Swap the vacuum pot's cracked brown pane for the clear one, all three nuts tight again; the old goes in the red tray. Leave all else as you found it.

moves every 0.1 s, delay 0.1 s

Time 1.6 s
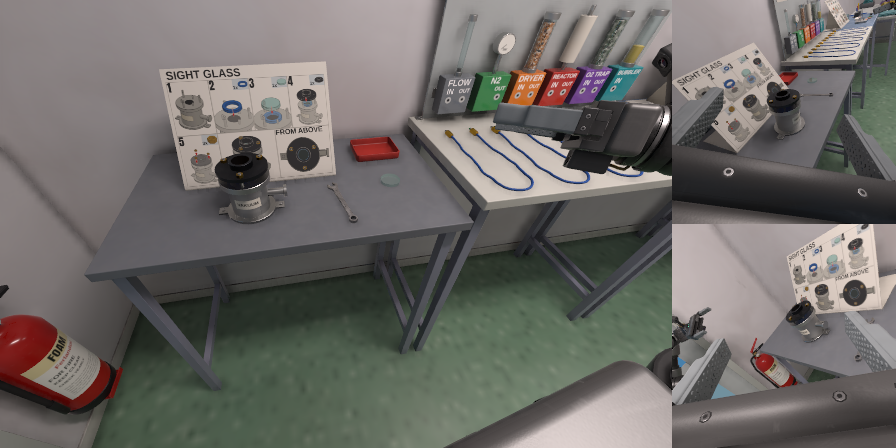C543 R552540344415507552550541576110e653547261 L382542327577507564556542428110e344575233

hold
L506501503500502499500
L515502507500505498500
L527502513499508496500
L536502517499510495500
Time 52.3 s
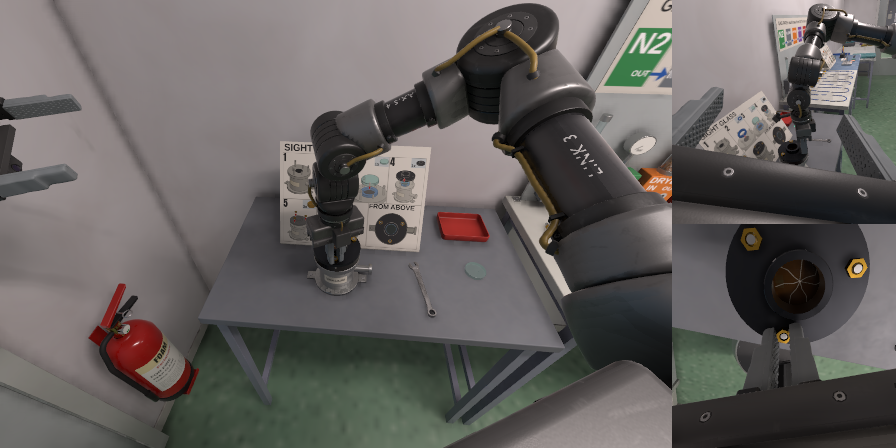C543 R500629359500600500577500564012e551527350 L418543338594496533532535412110e356582262

R500500500500436501500
R500500500501435501500e501500500
R500500500501435500500
R500500500500435500500e502503501
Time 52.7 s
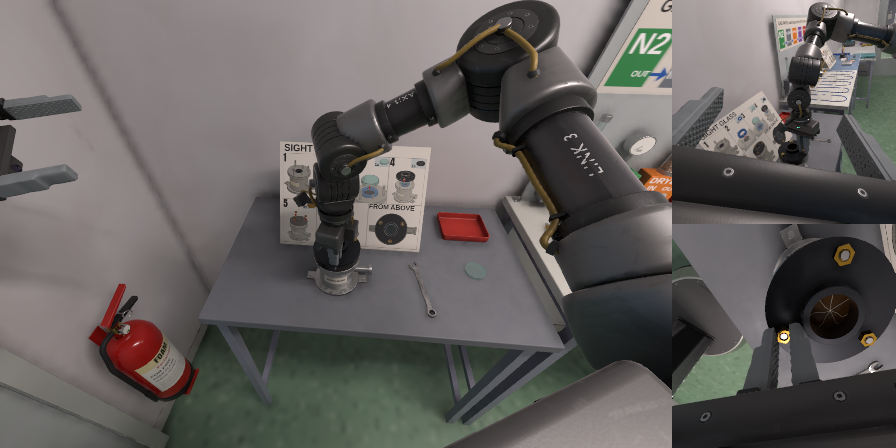C543 R500629359500600500510500599012e552527349 L418543338594496533532535412110e356582262

R500500500500436500500e501503501
R500499500500436500500
R500499500500436500500e500500500
R500500500500449500506
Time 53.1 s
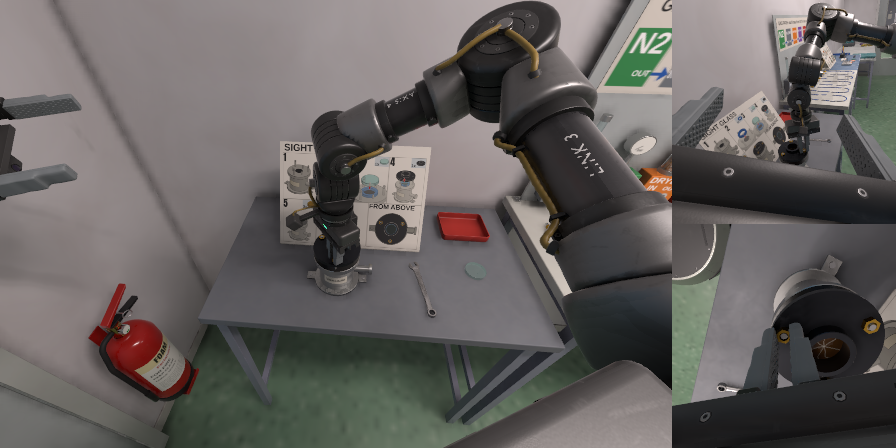C543 R500629359500600500430500572012e551527349 L418543338594496533532535412110e356582262

R500500500500472500500
hold
hold
R500496500500513500500
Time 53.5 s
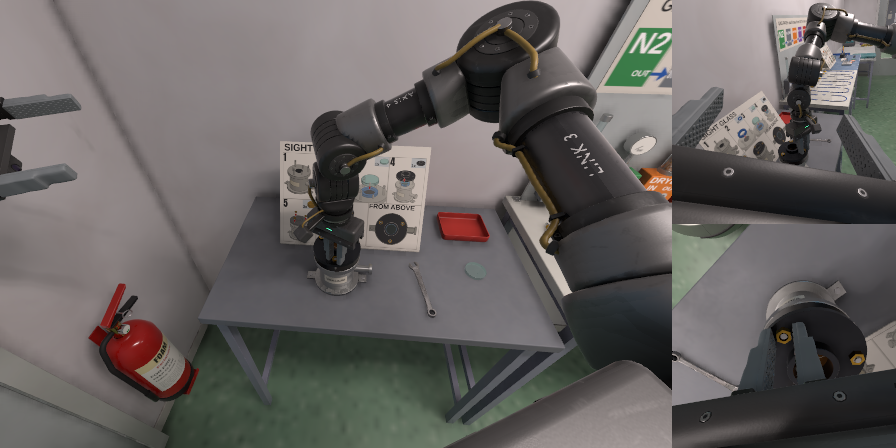C543 R500629359500600500415500553018e551527349 L418543338594496533532535412110e356581262

R500491500500536500500
R500489499500556500500
R500493499500563500500
R500498500500564500500
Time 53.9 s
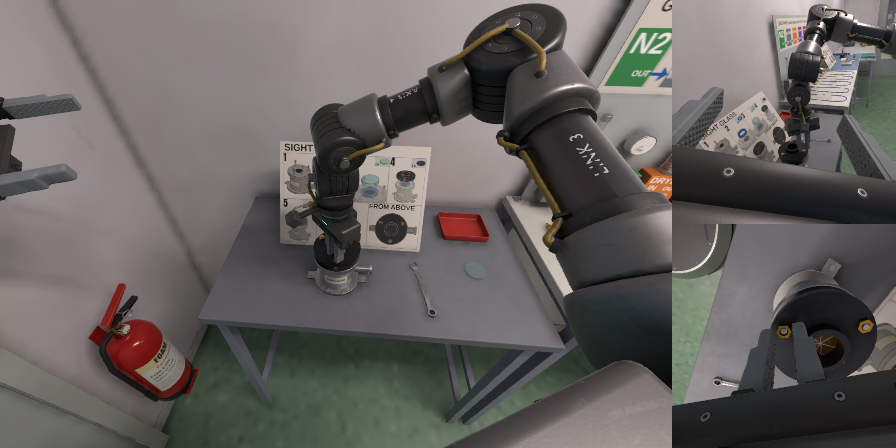C543 R500626359500600500462500593018e554528350 L418543338594496533532535412110e356582262

R500500501500564500500
R500500500500564500500
R500500500500565500500e504509503
R500500500500565500500
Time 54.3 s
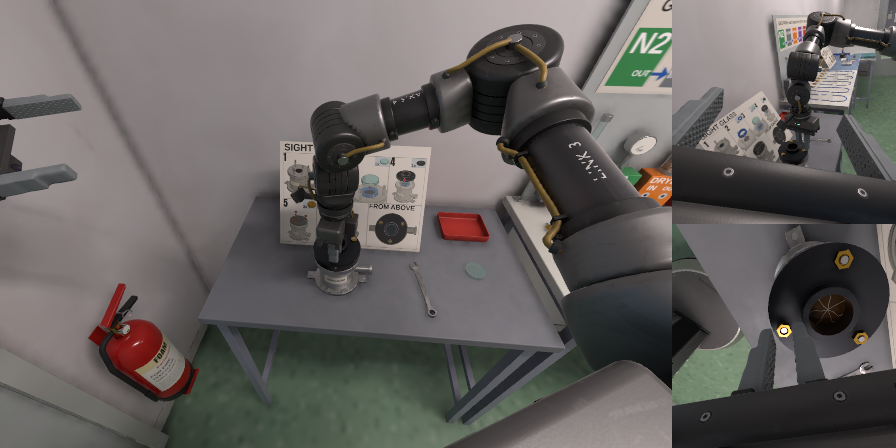C543 R500626359500600500556500583018e556533351 L418543338594496533532535412110e356582262

R501500500500564500500
R500500499500564500500e500500500
R500500498500564500500
R500500498500565500500e499497499
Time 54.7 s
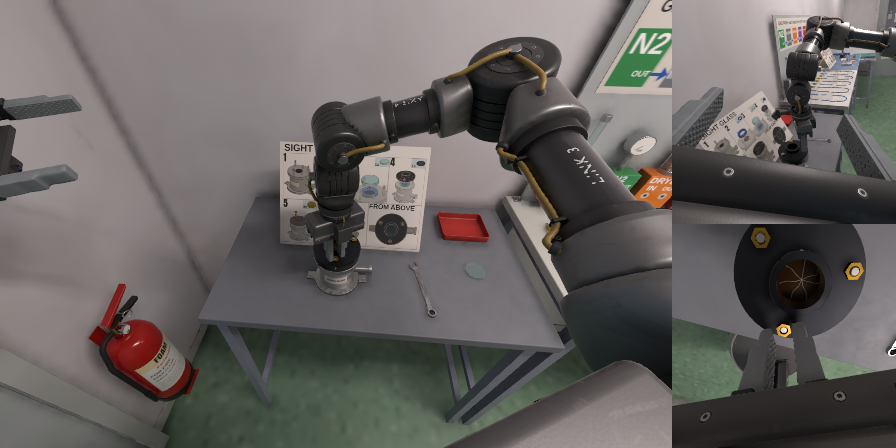C543 R499626359500600500598500522018e556534352 L418543338594496533532535412110e356582262

R500500499500565500500e498497499
R500500500500564500500
R500500500500564500500e501504501
R501500500499565500500e500500500
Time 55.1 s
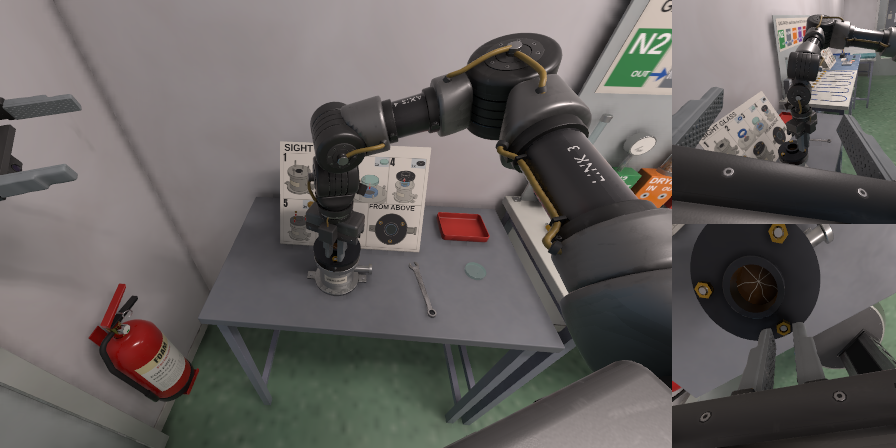C543 R500626359500600500572500431018e556535352 L418543338594496533532535412110e356582262

R500500500499565500500
R500499500500564500500e500500500
R500500499500564500500e499497499
R500499500500564500500
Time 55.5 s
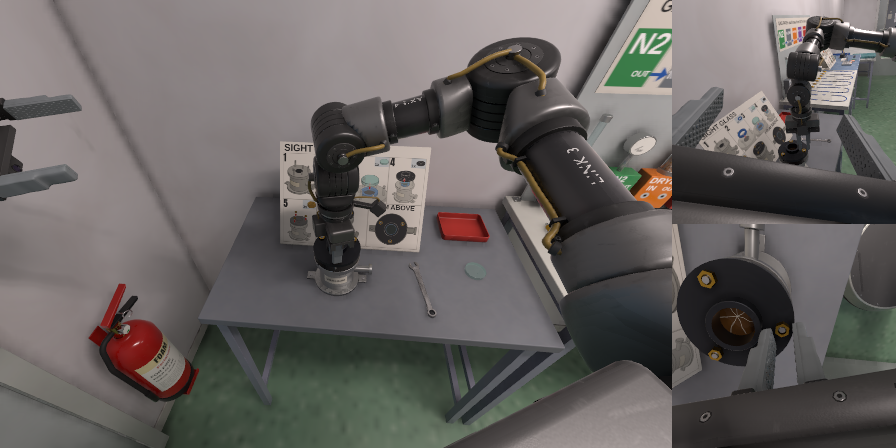C543 R500626359500600500504500400018e556534352 L418543338594496533532535412110e356582262

R500500500500564500500e500500500
R500501500500564500500e500499500
R500500500500563500500
R500503500499551500500e500504501
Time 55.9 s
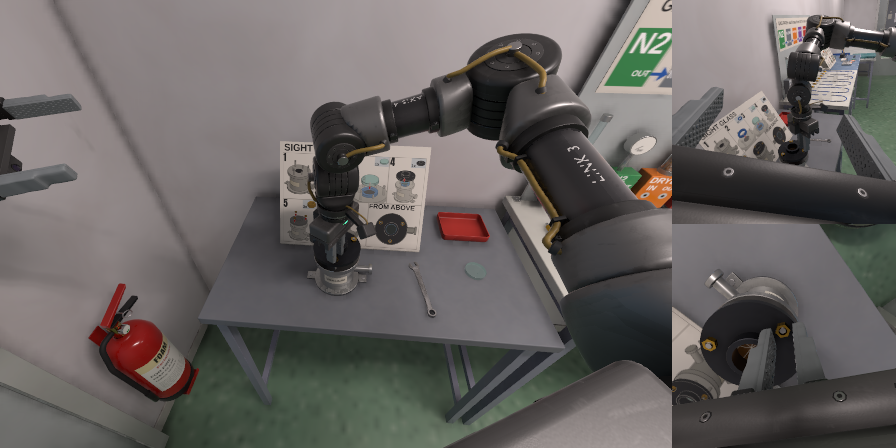C543 R500626359500600500420500440018e556534352 L418543338594496533532535412110e356582262

R501509501499529500500
R501510502500509500500
R500506501
hold
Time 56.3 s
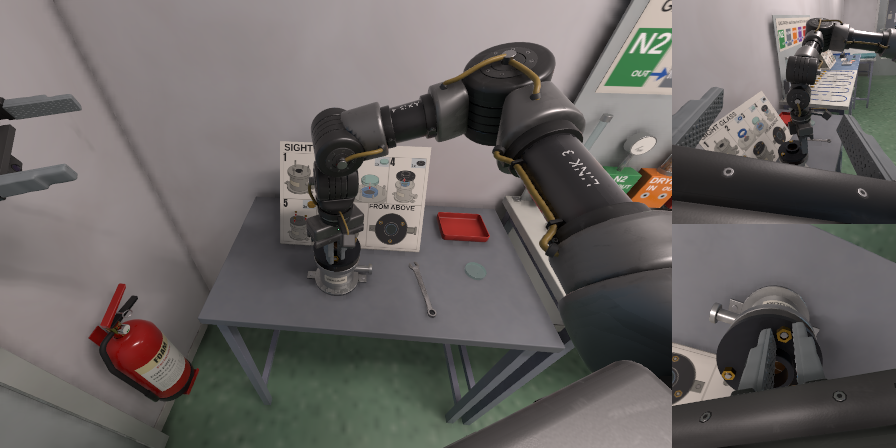C543 R500629359500600500412500453018e556537352 L418543338594496533532535412110e356582262

hold
hold
R500500500500500500491
hold
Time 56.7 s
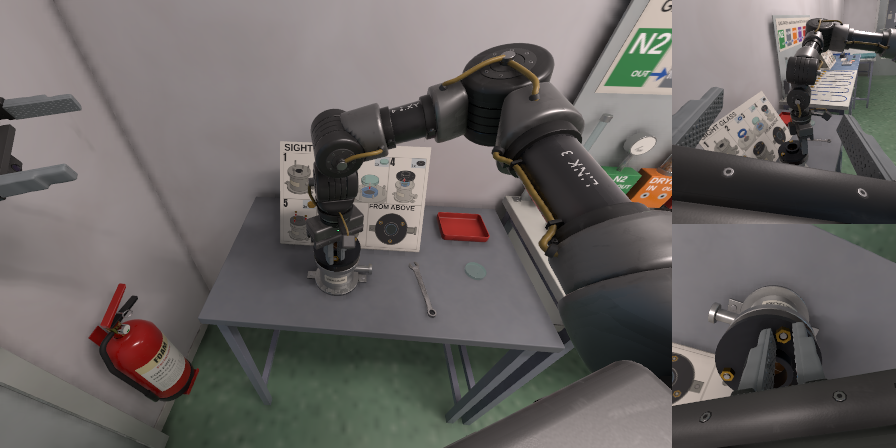C543 R500629359500600500412500453018e556537352 L418543338594496533532535412110e356582262

hold
hold
R500500500500496500500
R500500500500477500500
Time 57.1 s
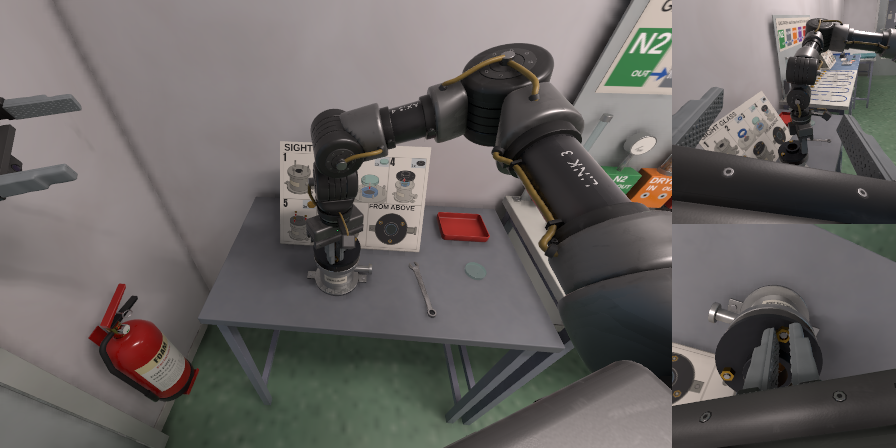C543 R500629359500600500414500449012e556537352 L418543338594496533532535412110e356582262

R500500500500455500500
R500500500500441500500e498490498
R501500500500438500500
R501500500500438500500
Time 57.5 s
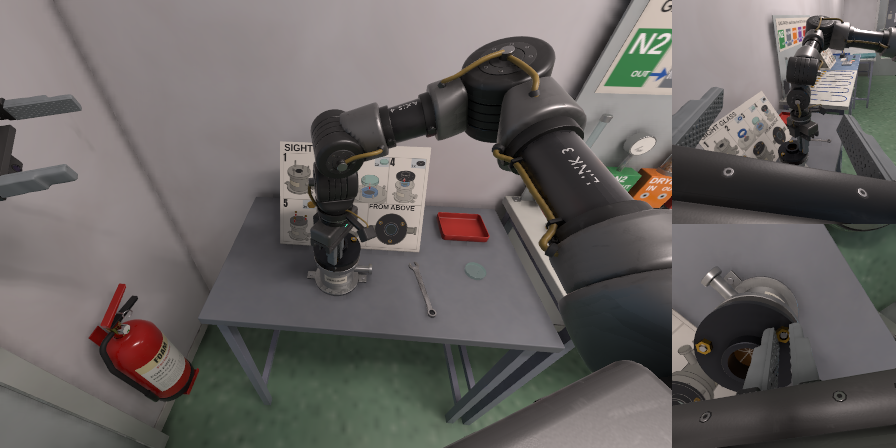C543 R500630359500600500464500407012e555534352 L418543338594496533532535412110e357582262

R501500500500438500500e495488496
R501500500500438500500
R501500500500438500500
R501500501501438500500
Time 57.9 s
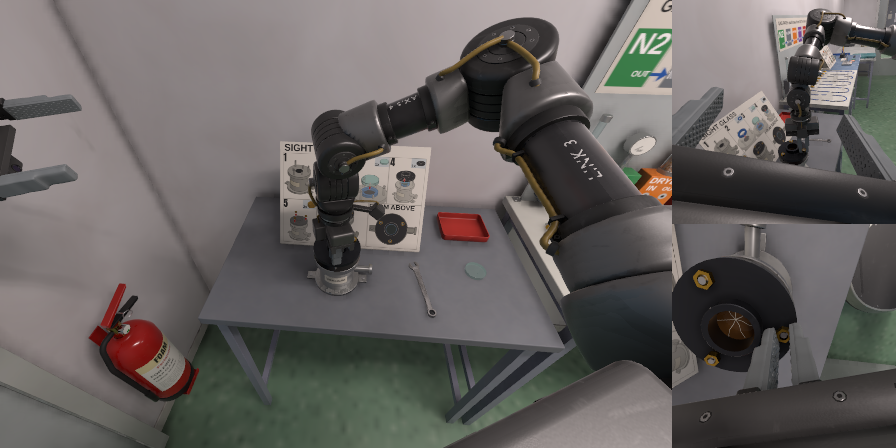C543 R500629359500600500555500417012e553530351 L418543338594496533532535412110e357582262

R501500501501438500500e494488496
R500500501501438500500e497494498
R500500501500438500500
R500500501500438500500
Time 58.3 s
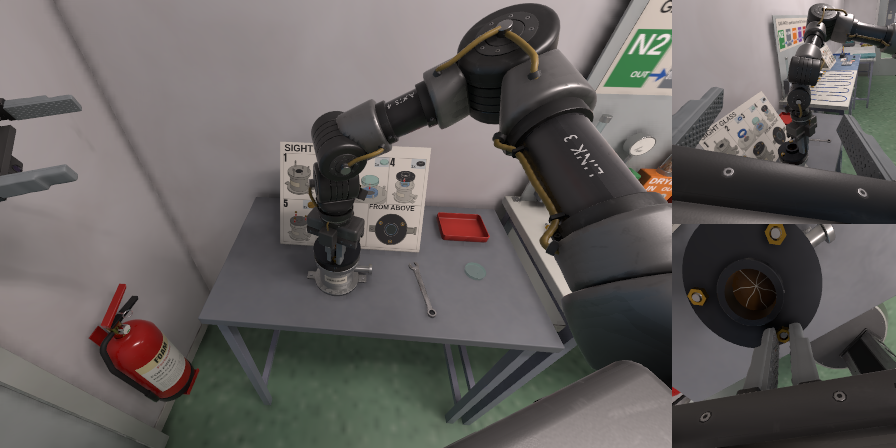C543 R500629359500600500597500475012e552527350 L418543338594496533532535412110e357582262

R500500501501437500500e500501500
R500500501501438500500
R500500501501437500500e502502501
R500500501500438500500
